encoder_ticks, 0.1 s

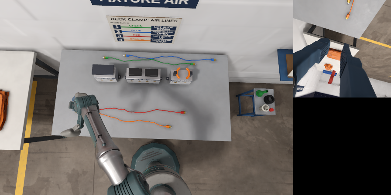R joints -14 31 87 34 45 -74, 664 264 385, 23 47 -85, -92 39 -4, 28. Torso joints 345. Base. Camera 440 -49 1310, 16 -6 -99, -33 -94 0
1884,2398,3042,2434,2562,1202,28,345,0,0,2048

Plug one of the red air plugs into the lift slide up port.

1884,2399,3043,2435,2560,1201,28,321,0,0,2048
